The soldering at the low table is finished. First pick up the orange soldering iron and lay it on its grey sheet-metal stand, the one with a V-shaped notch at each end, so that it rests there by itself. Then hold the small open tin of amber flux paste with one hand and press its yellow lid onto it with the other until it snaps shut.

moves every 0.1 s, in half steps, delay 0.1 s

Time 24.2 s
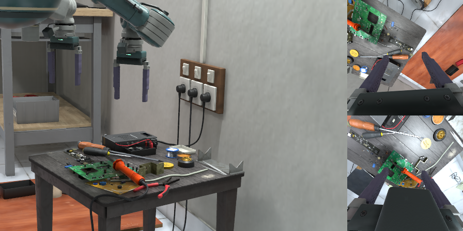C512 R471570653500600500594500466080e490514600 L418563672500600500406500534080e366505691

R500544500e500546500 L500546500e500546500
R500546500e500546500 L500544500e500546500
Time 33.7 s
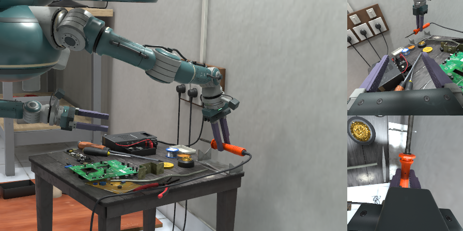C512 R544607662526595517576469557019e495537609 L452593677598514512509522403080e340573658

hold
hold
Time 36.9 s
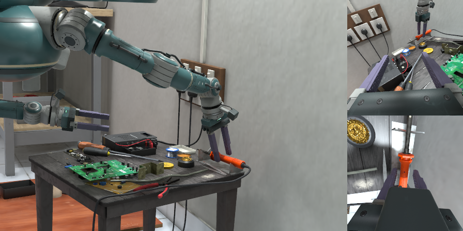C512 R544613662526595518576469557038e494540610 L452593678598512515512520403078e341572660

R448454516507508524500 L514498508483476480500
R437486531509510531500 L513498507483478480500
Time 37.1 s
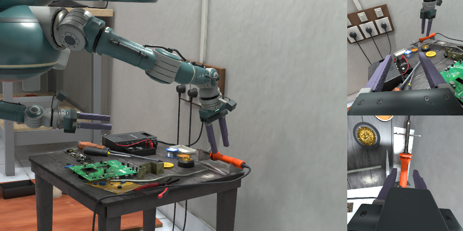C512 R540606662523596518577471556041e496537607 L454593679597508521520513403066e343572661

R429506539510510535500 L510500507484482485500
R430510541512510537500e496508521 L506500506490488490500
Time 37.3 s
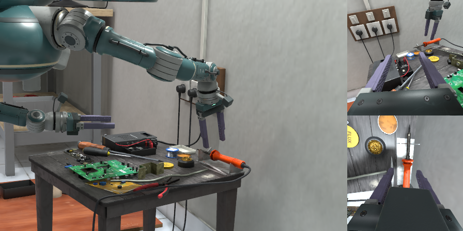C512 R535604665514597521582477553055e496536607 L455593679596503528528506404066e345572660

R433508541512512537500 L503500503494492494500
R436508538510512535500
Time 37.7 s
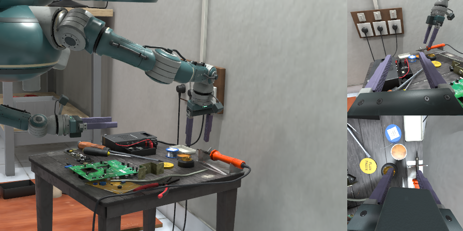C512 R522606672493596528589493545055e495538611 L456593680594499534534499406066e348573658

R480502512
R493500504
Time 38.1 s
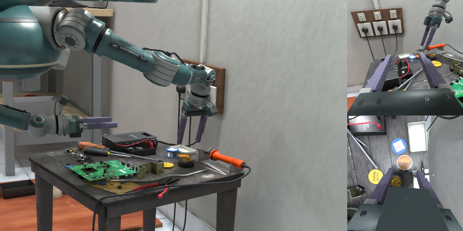C512 R517606676486594531590500543055e494540612 L456593680594500534534500406066e348573658

hold
R496518504
R492538509501500501500
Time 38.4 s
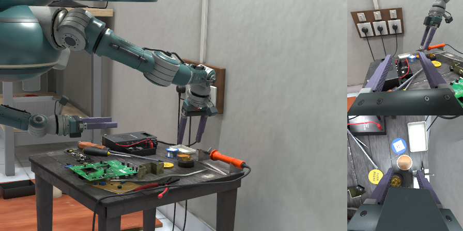C512 R517606676486594531590500543055e494540612 L456593680594500534534500406066e348573658

R487552513
R489552517
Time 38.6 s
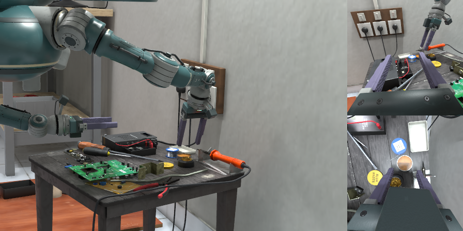C512 R516609676485594531590500543055e493541614 L456593680594500534534500406066e348573658

R493544516
R496536513
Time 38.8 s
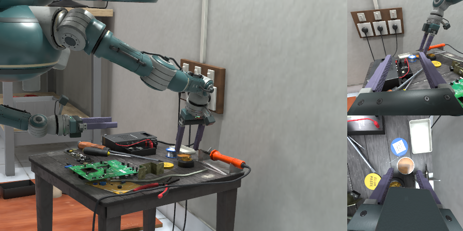C512 R515615678485594531590501543055e491544616 L456593680594500534534500406066e348573658

R499530510
R497526509
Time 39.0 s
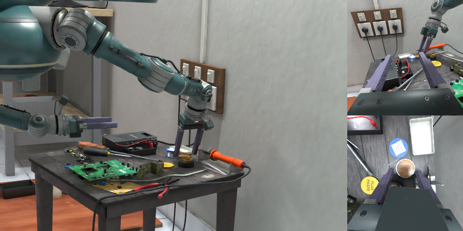C512 R514618679485594531590501543055e490545619 L456593680594500534534500406066e348573658

R497516506
hold
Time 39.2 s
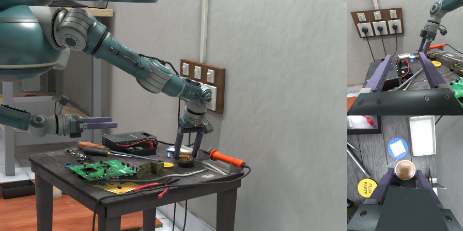C512 R514621680485594531590500543055e489546622 L456593680594500534534500406066e348573658

hold
R501500499500500500460
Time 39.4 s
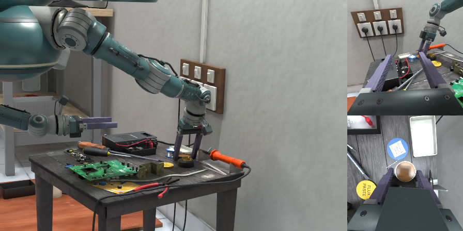C512 R514622680485594531590500543055e488546622 L456593680594500534534500406066e348573658

R500500500500500500460
R500500500500500500460
hold
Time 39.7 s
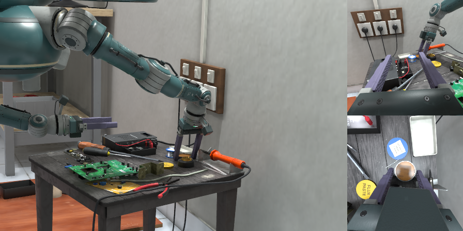C512 R514622680485594531590500543055e488546622 L456593680594500534534500406066e348573658

hold
R500500500500500500460
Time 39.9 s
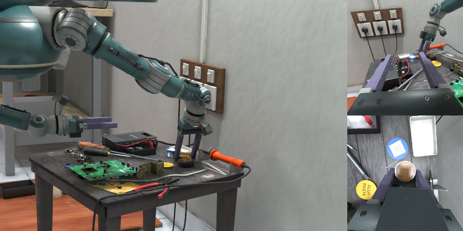C512 R514622680485594531590500543047e488546622 L456593680594500534534500406066e348573658

R500500500500500500490
R500500500500500500490
R500500500500500500490
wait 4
R501480496 L520500508
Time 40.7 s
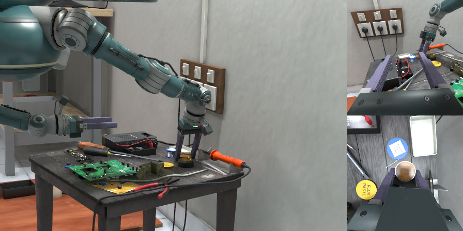C512 R514622680485594531590500543046e488546622 L456593680594500534534500406066e348573658

R503458491 L540500516
R500428494 L564500523
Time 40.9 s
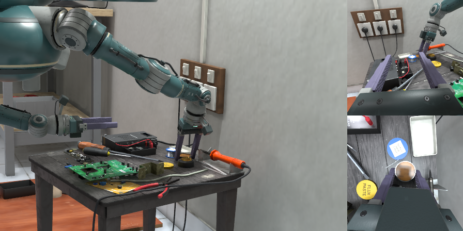C512 R514621680485594531590500543046e489546621 L457593680594500534534500406066e349573658

R489408503500502500500 L574502527500500503500
R456412516500504500500 L565502524
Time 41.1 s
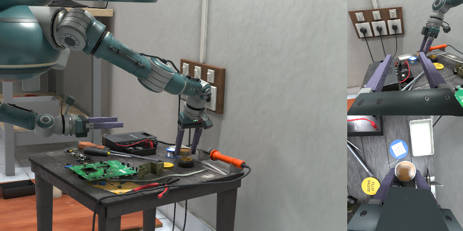C512 R514615679486594531590500543046e491544617 L462593682594499534534500406066e355572659

R423426525500506503500 L546502519
R397442531500508503500 L521502510
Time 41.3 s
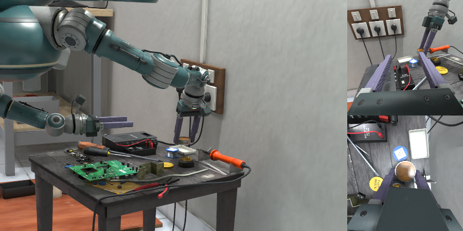C512 R511605680487594531591499541046e493541613 L470593685594500534534500406066e363569661

R389450534500508503500
R387456533500508503500
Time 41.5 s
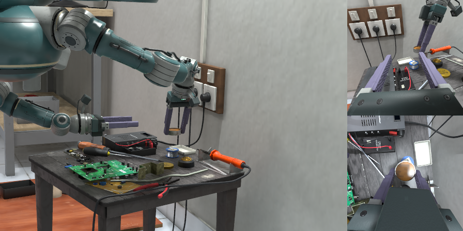C512 R502599683487594532592499539046e494540611 L472593686594500534534500406066e366568661

R389462526501508504500
R395474505
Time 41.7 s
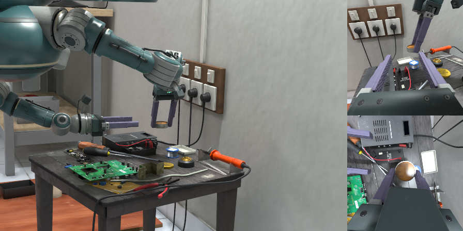C512 R491595687488594532593499536046e494540612 L472593686594500534534500406066e367568661

R408488486
R427498477
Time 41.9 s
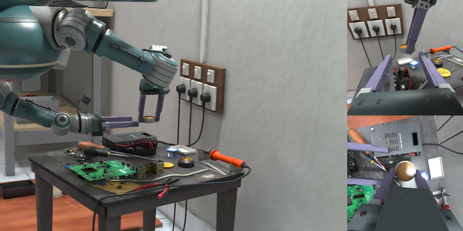C512 R481592688488594533594500534046e493541613 L473593686594501534534500406066e367568661

R445500480e501500496
R469500489
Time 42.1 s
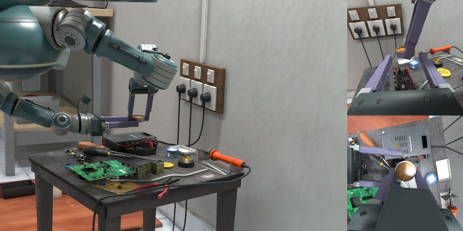C512 R473592686488594533594500534046e493542612 L472593686594501534534500406066e366568661

hold
hold
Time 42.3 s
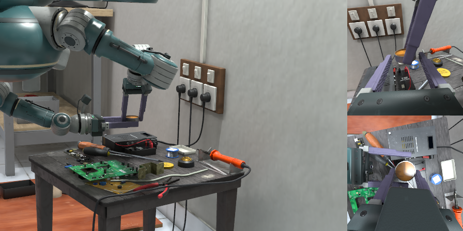C512 R469592684488594533594500534046e493542612 L472593686594501534534500406066e366568661

hold
L501500499500500500460
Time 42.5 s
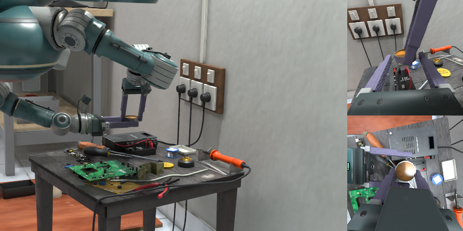C512 R469592684487594533594501534046e493542612 L472593686594501534534500406066e366568661

L500500500500500500460
L500500500500500500460
hold
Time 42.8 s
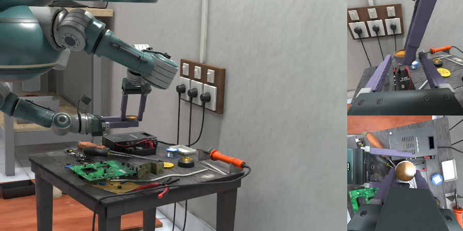C512 R469592684487594533594501534046e493542612 L473593686594501534534500406066e366568661

L500500500500500500460
L500500500500500500460
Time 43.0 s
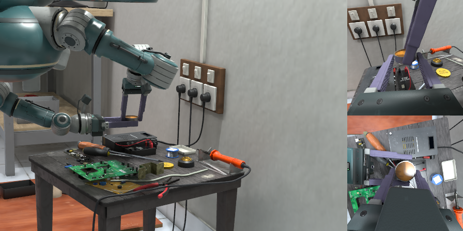C512 R469592684487594533594501534046e493542612 L472593686594501534534500406050e366568661

L500500500500500500490
L501500501500500500490
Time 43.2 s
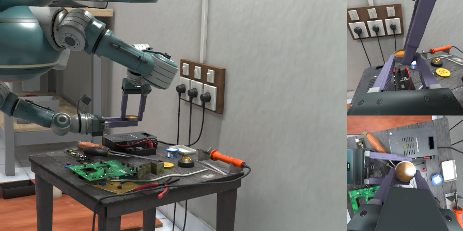C512 R469592684487594533594501534046e493542612 L472593686594501534534500406046e366568661

L501500501500500500490
hold
hold
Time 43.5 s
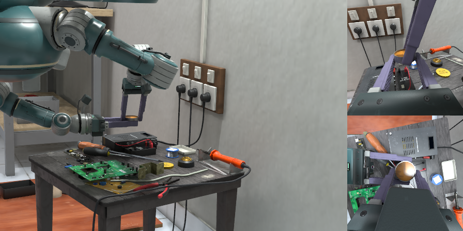C512 R469592684487594533594501534046e493542612 L473593686594501534534500406046e366568661

hold
hold
R499500499500500500512
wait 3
